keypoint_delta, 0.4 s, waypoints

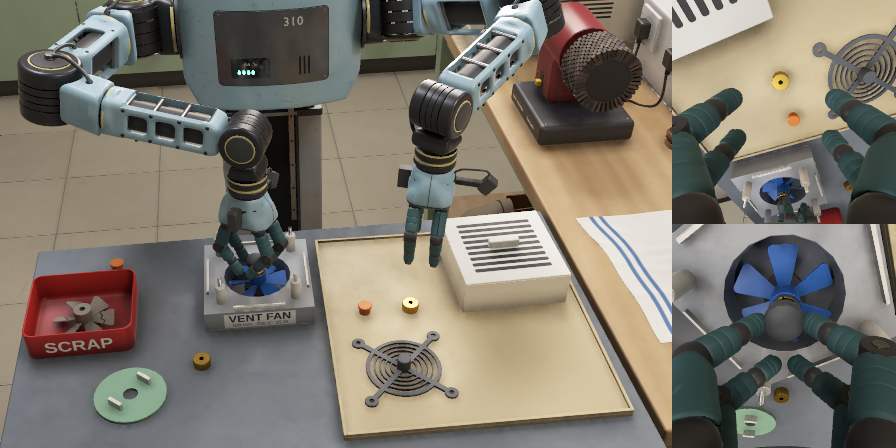R -131 900 1074, -2 100 -7, 93 -1 -38, 23, tips 19 -19 130, 19 20 131, -19 10 128, -19 -10 128. L 136 831 1046, -4 100 -5, -20 -6 -98, 60, tips 19 38 131, 19 -38 131, -19 -40 131, -19 40 131. Base. Camera 977, 0 61 79, 100 0 0

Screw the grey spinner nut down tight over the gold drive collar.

R500506500515500495487500506t500506498i500490497m500500499r500500499 L472509407542499512439497446t500488500i500512500m500515500r500485500 B500500500
